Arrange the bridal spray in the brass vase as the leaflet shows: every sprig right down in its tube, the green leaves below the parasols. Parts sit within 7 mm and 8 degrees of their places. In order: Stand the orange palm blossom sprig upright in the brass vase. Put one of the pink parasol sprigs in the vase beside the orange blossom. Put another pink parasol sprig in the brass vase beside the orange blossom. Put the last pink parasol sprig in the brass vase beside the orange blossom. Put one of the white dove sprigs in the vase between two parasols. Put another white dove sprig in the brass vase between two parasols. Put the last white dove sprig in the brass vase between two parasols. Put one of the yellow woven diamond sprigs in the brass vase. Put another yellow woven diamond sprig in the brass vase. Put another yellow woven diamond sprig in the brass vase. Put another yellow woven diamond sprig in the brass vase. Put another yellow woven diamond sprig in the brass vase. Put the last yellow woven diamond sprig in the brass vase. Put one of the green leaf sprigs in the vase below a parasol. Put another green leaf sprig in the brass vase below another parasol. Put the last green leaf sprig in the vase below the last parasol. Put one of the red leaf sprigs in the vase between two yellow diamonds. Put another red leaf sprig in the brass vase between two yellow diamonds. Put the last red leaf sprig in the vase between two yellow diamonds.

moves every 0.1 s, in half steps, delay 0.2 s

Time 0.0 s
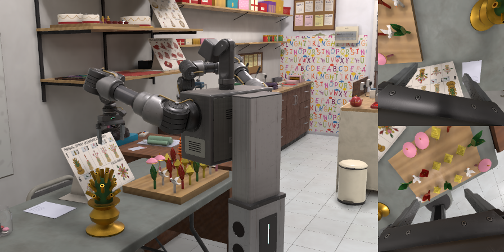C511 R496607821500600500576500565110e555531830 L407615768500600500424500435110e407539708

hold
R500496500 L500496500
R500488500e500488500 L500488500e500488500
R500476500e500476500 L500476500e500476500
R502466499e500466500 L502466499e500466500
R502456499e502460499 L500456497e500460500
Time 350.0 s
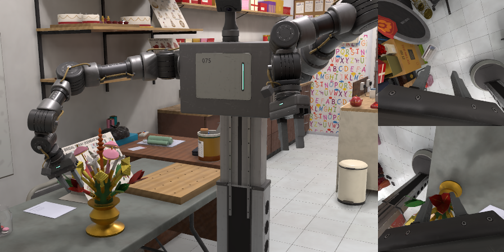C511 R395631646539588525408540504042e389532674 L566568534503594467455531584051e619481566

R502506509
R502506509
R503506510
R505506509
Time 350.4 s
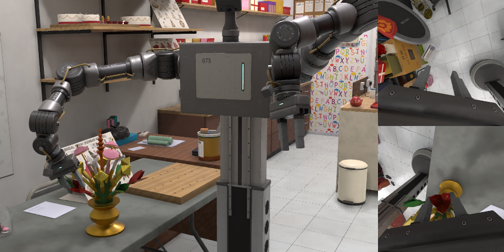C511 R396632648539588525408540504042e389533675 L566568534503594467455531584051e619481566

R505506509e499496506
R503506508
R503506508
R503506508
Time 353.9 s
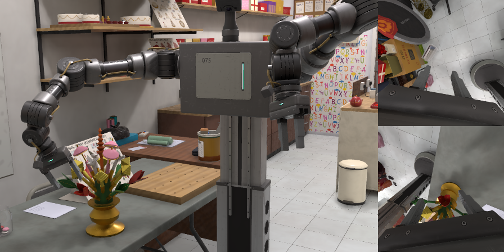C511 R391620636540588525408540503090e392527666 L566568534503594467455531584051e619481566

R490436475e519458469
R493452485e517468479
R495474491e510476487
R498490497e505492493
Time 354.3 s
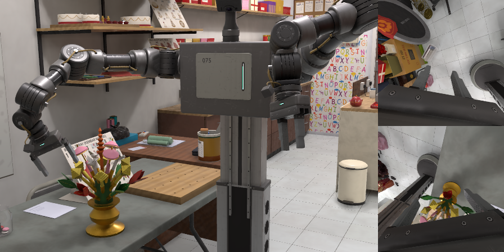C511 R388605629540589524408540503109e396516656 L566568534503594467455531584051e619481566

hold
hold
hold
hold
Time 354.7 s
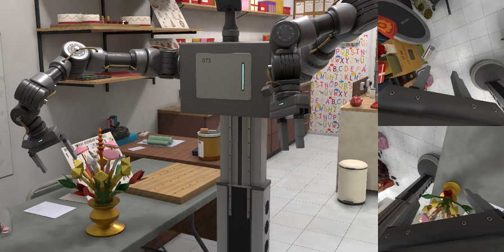C511 R388603628540588524408540503109e398513655 L566568534503594467455531584051e619481566

hold
hold
hold
hold
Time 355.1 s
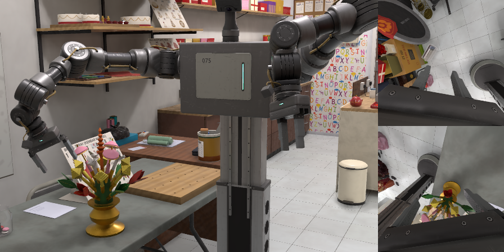C511 R388603628540588524408540503109e398513655 L566568534503594467455531584051e619481566

hold
hold
hold
hold
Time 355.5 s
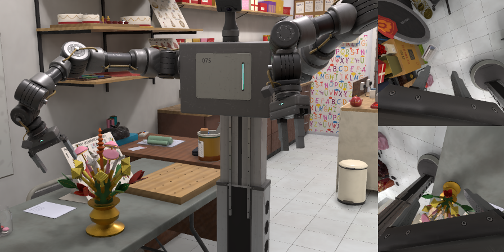C511 R388603628540588524408540503109e398513655 L566568534503594467455531584051e619481566

done
